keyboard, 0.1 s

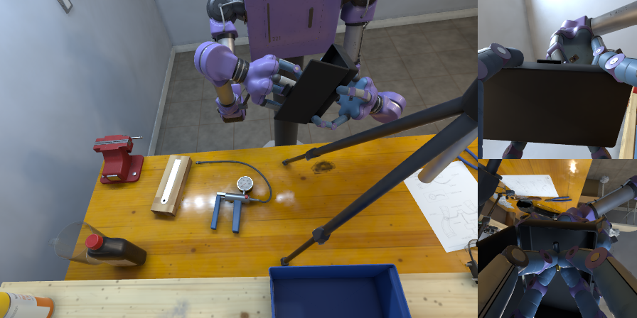R 111 554 557, 87 48 -9, 37 -52 77, 9, tips 0 -11 178, 11 1 177, 2 17 178, -15 -2 178. L 161 543 559, -85 -52 -12, -46 60 66, 142, tips 0 82 179, 78 10 180, -4 -79 180, -81 -8 179. Camera 895, -11 84 54, 99 14 0

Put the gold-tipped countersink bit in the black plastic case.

R> d4 f2 s1 x9 L> x15
